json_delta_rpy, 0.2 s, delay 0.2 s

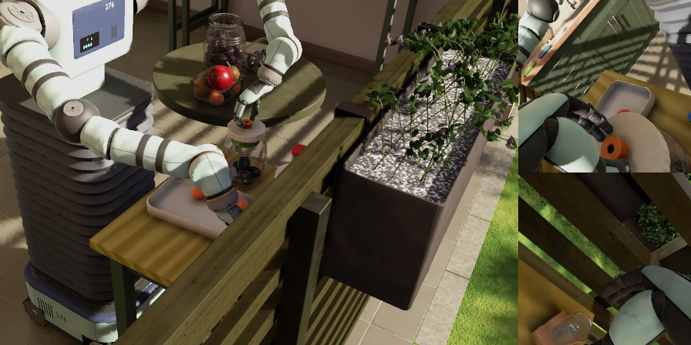R 713 -269 114, 0 0 -100, 99 -15 0, 65, tips 13 0 104, 17 78 106, 4 78 105. L 492 96 186, -6 1 -100, 23 97 0, 33, tips 13 -17 104, 17 -62 105, 3 -62 105. Base. Camera 1127 -1040 939, -37 73 -58, 86 50 8

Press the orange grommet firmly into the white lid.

{"right": {"position": {"x": 0.0, "y": 0.3, "z": 0.1}, "grip": 0.82}, "left": {"rotation": {"roll": -0.4, "pitch": -0.1, "yaw": 0.0}}}
